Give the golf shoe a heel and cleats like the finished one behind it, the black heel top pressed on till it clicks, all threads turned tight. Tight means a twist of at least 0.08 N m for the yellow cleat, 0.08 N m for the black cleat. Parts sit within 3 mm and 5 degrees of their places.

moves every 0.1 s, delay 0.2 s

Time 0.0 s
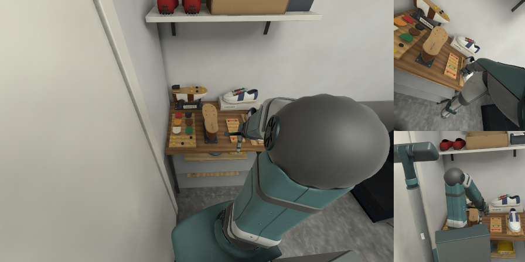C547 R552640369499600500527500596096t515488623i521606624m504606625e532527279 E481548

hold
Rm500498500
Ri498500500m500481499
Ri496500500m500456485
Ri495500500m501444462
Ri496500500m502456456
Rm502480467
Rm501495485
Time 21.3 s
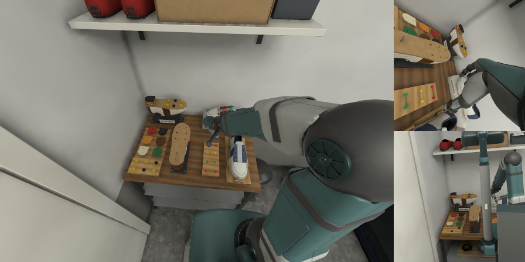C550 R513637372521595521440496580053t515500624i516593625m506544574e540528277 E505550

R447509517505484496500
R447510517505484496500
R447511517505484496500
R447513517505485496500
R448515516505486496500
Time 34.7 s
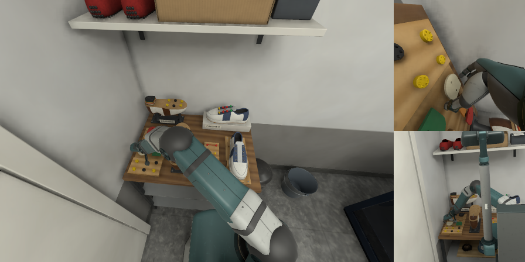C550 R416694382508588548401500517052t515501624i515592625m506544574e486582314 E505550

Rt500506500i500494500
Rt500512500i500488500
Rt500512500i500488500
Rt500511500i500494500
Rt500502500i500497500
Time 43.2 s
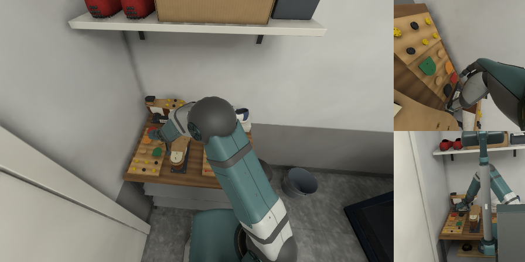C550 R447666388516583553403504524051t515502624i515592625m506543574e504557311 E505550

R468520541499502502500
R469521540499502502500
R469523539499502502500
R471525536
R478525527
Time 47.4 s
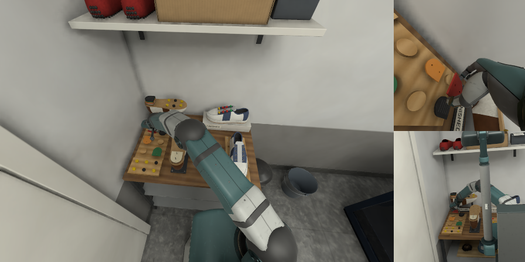C550 R432677408518595527412503547035t515512624i515579625m506544563e496581323 E505550

R516484485477526502500
R516486485478527500500
R515488486479528499500
R515488486481528498500
R515489486482529497500
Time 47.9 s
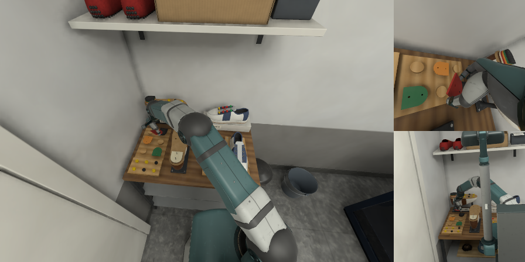C550 R440669398516596478443527578035t515512624i515579625m506545563e499577323 E505550

R515489486483529496500
R515490486484529495500
R515491486485529493500
R515491486485529492500
R515491485486530491500
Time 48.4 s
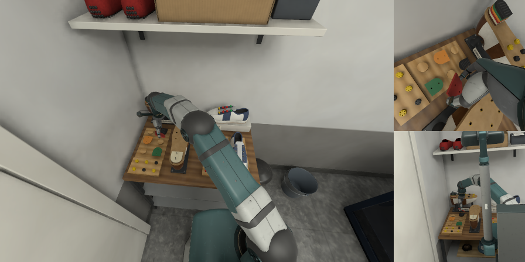C550 R447663389501584445492555583035t515512624i515579625m506545563e501576324 E505550

R515491484487530489500
R515491483488529488500
R515491483489528486500
R515491482490528485500
R515491481491528483500
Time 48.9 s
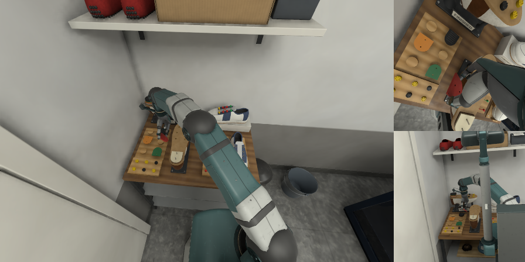C550 R455658379482571432545567559035t515512624i515579625m506545563e502577325 E505550

R515491480491527482500
R515491479492526480500
R516491478493525479500
R517491476494524477500
R518492475495523476500
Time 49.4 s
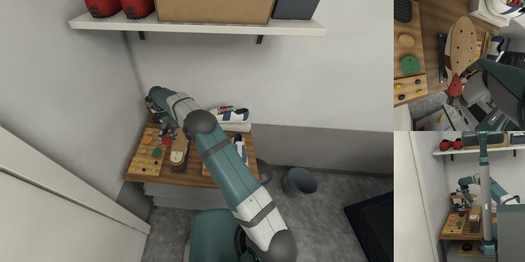C550 R463653369471570434585550516035t515512624i515579625m506545563e502575324 E505550

R519495472496522475500
R519498471497519475500
R515506476498513481500
R510513483499507489500
R505510491500503495500
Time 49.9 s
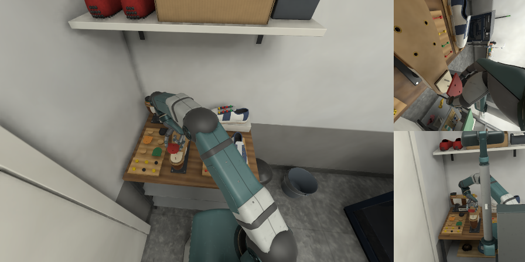C550 R473651356479577439597510479035t515512624i515579625m506545563e502572322 E505550

R502503497
hold
hold
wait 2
R500500500
hold
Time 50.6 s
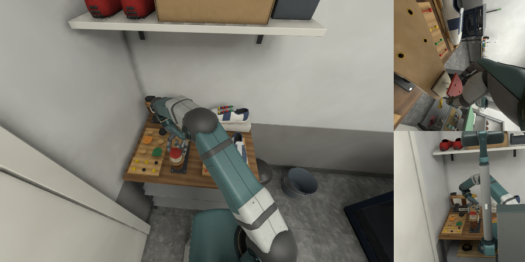C550 R474654353481578440597506476035t515512624i515579625m506545563e502572322 E505550

hold
R500506500500501499500
R500511500
R500509501
R501504500
R501502500
R500502500
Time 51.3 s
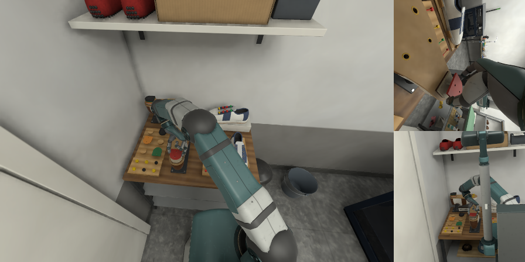C550 R474657354481578440597505476035t515512624i515579625m506545563e502574323 E505550

R500502500
R500502500
R500502500
R500502500
R500502500
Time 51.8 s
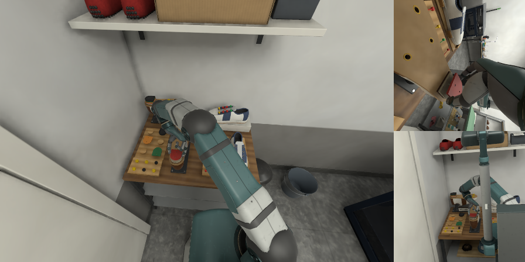C550 R474659354481578440597505476035t515512624i515579625m506545563e501574323 E505550

hold
hold
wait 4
R500503500
R500505500
R500505500
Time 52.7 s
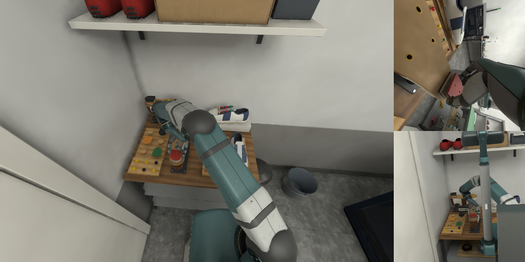C550 R474660354481578440597505476035t515512624i515579625m506545563e501575323 E505550

R500504500t500511499i501490499
Rt500504500i500496500
R500501500t500499500i500501500
Rt500497500i500503500
Rt500495500i500505500
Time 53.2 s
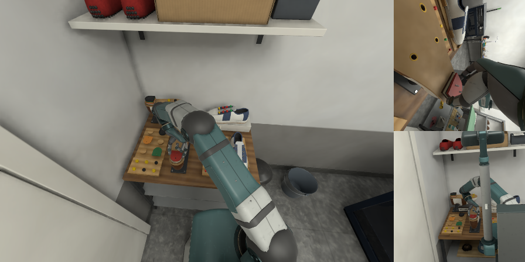C550 R474661354481578440597505476037t515511624i515580625m506545563e501576324 E505550

Rt500494500i500507500m500499505
Rt500497500i500505500m500498507
Rm500499509
Rt500501500
Rm500501504
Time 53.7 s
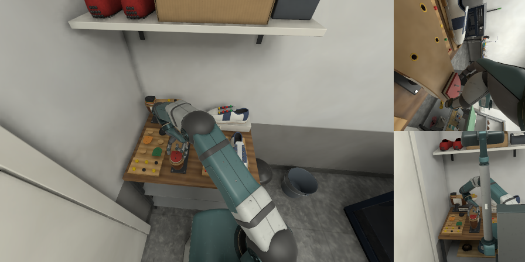C550 R474661354481578440597505476045t515505624i515587625m506543569e501576324 E505550

hold
Rm500500502
hold
R500498500t500496500i500504500
R499486501
R496474504500499501500
R485474513500496505500
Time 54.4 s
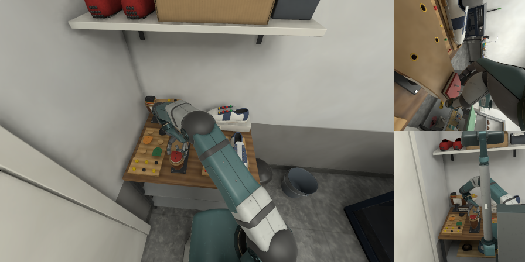C550 R474661354481578440597505476046t515505625i515589625m506543574e501575323 E505550

R474482523500491511500
R472494526501485518500
R476503523502481523500
R480506520503478525500
R481508519503476525500
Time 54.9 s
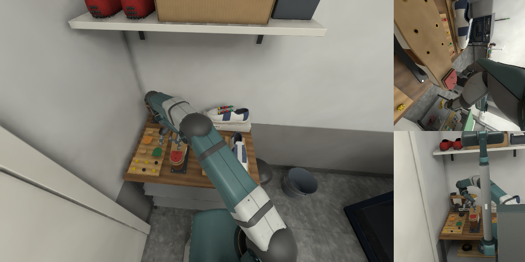C550 R464651363476574437597524492050t515503624i515591625m506543574e499581324 E505550

R481509519504475523500
R482509518506474522500
R483509516507473521500
R484509514507473519500
R483509514508472517500
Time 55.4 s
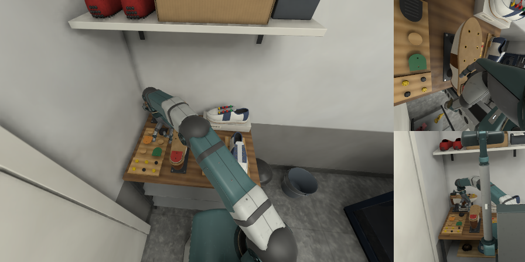C550 R453655372477568431572560535050t515503624i515591625m506543574e498582325 E505550

R483509514510471516500
R484509513511471515500
R484509512511471514500
R484509511512471512500
R485509511513471511500
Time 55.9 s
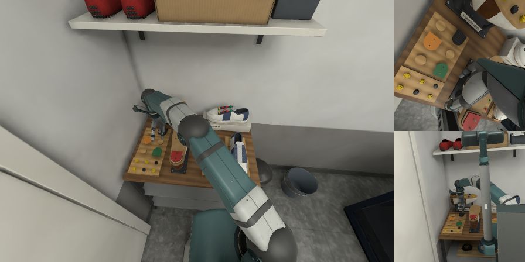C550 R445660380492574434523566571050t515503624i515591625m506543574e497580324 E505550

R485509511514470509500
R485509510515470508500
R485510509516471507500
R485510509516472506500
R485510509517472504500
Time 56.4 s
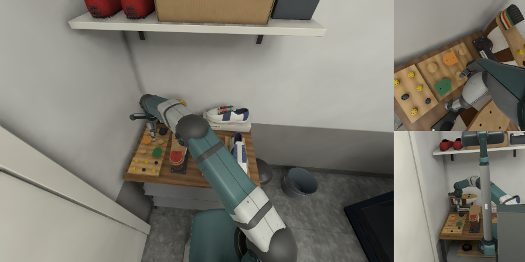C550 R437666386510589455468546583050t515503624i515591625m506543574e497577321 E505550

R485511509518472503500
R485512509520472502500
R485513509521473502500
R485515509521474500500
R484517510522475499500
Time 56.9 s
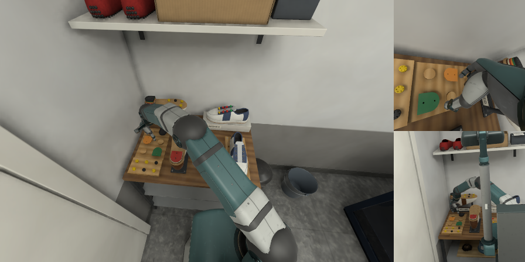C550 R430672393519598495426518565050t515503624i515591625m506543574e495576319 E505550

R483520510523476499500
R484522510522478498500
R487522509517484498500
R491520507511491499500
R495512504505496500500
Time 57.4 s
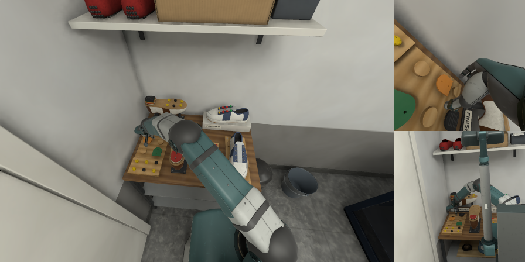C550 R421682400514590541405501531050t515503624i515591625m506543574e491584320 E505550

R498504501
hold
R500500499500500500500
hold
hold
hold
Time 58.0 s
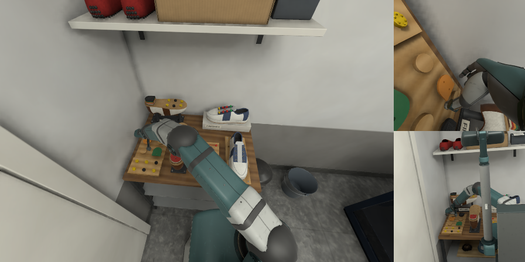C550 R419686402512587547403500525050t515503624i515591625m506543574e490587320 E505550

R501508500
R501516500
R500518500
R500515500
R500509499
hold
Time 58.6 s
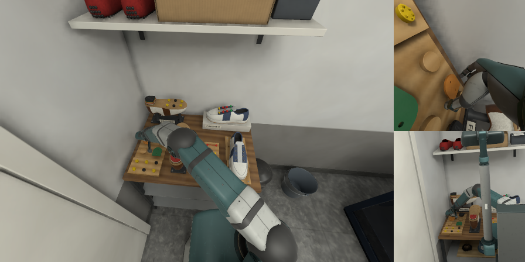C550 R419693402512587547403500525050t515503624i515591625m506543574e489592321 E505550

R500500500
Rt500505500i500494500
Rt500511500i500488500
Rt500511500
Rt500511500i500490500
Rt500503500
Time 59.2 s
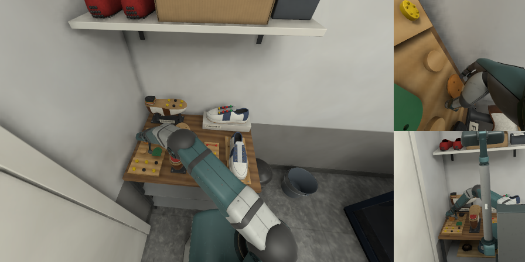C550 R419694402512587547403500525039t515509625i515583625m506543574e489593321 E505550

Rt501501500i501497500
Rt501506499i502492499m500500497
Rt501512499i502488499
Rm500500497
Rt500514498i500486498m500500497
Rt500515498m500500497
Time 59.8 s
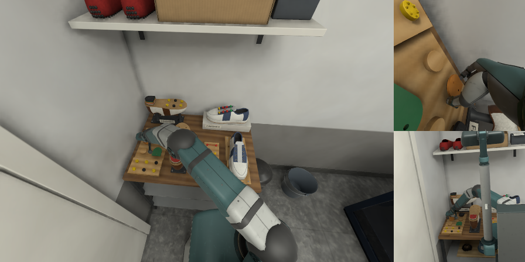C550 R419694402512587547403500525034t515512624i516578626m506543572e489593321 E505550

Ri501486498m500500497
Rm500500497
R501498499
R503487498t501514499m500500497
R506476494
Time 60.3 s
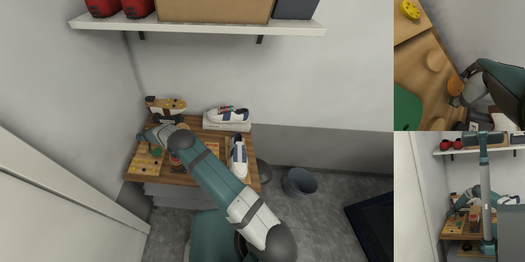C550 R419694402512587547403500525033t515513624i515578626m506543567e489592321 E505550

R515469486501499499500m500500497
R525467478502498499500
R531468473502498499500
R532471471502498498500m500501499
R533474471502498498500
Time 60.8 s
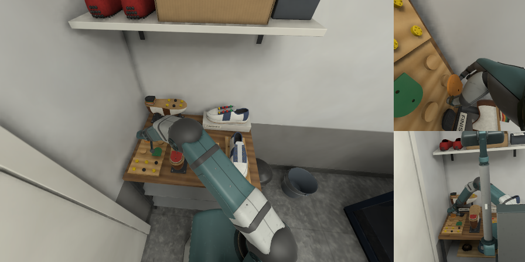C550 R428679393512586550403500523033t515513625i515578626m506543564e494571316 E505550

R534475471502498498500
R535475470502497497500
R536476469503497497500
R536478469503498498500
R536478469502498498500
